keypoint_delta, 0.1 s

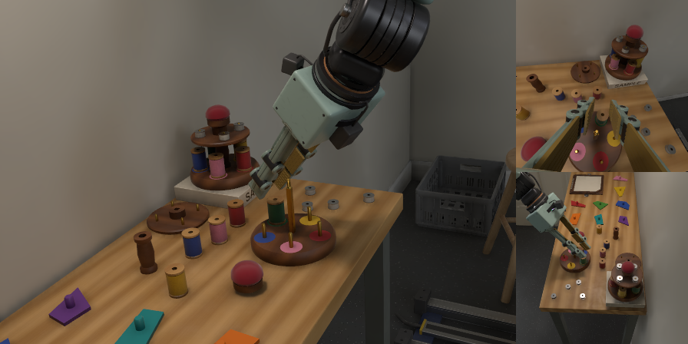R -13 383 862, -44 76 48, 73 0 68, 35. Camera 487, -4 39 92, 100 9 0

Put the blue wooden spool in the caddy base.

R489498502492500481481500491
